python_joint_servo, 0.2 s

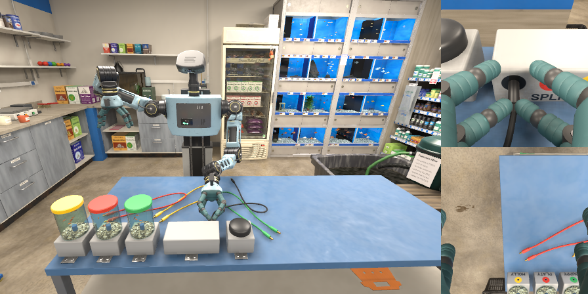R joints 8 110 21 118 -58 104 125, 335 -346 1165, 0 0 -100, 0 100 0, 112, tips 19 -66 131, 19 66 131, -19 66 131, -19 -66 131. L joints 23 0 -24 83 -27 -41 127, 684 98 921, 94 -1 -33, -1 -100 -1, 23, tips 19 20 131, 19 -19 131, -19 -9 127, -19 8 126. Torso joints 702. Base. Camera 1285 95 1411, -93 5 -35, 5 100 1
right.servo_j([0.134, 1.920, 0.365, 2.059, -1.010, 1.818, 2.173])
right.gripper.move(0.112)
right.move_thumb(0.019, -0.066, 0.131)
right.move_index(0.019, 0.066, 0.131)
right.move_middle(-0.019, 0.066, 0.131)
right.move_ring(-0.019, -0.066, 0.131)
left.servo_j([0.403, -0.003, -0.425, 1.441, -0.470, -0.713, 2.220])
left.gripper.move(0.023)
left.move_thumb(0.019, 0.020, 0.131)
left.move_index(0.019, -0.019, 0.131)
left.move_middle(-0.019, -0.009, 0.127)
left.move_ring(-0.019, 0.008, 0.126)
torso.move(0.702)
base.move(0.000, 0.000, 0.000)

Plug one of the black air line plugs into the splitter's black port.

right.servo_j([0.138, 1.917, 0.364, 2.060, -1.011, 1.820, 2.174])
left.servo_j([0.374, 0.000, -0.423, 1.473, -0.490, -0.701, 2.228])
left.move_index(0.019, -0.020, 0.131)
left.move_middle(-0.019, 0.014, 0.115)
left.move_ring(-0.019, -0.014, 0.113)
